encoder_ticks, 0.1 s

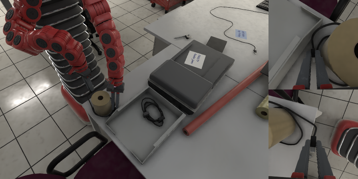R joints -3 1 28 33 60 -35 -60, 458 -154 58, 15 4 -99, -98 -15 -15, 14. L joints -64 28 27 -11 48 -10 100, 624 -124 24, 29 -35 -89, -77 -64 0, 9. Torso joints 734. Camera 981 -352 730, -42 43 -80, 69 72 2
2009,2055,2364,2423,2731,1648,1371,14,1320,2367,2358,1921,2598,1937,3188,9,734

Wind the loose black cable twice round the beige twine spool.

2000,2061,2363,2424,2804,1630,1432,0,1320,2367,2358,1921,2599,1937,3187,0,734
